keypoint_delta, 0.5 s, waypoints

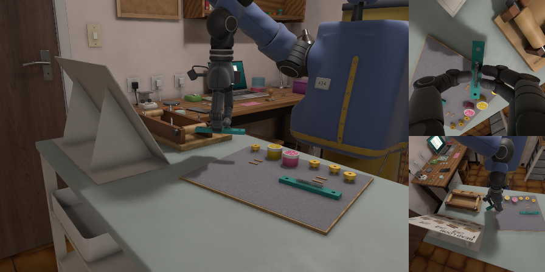R 42 230 825, 0 100 0, 19 0 98, 15, tips 0 -20 159, 15 17 160, -15 17 160. Base. Camera 319, 0 29 96, 100 0 0

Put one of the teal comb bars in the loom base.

R436481601515501518486500486t500505498i500496498m500497499 B500500500
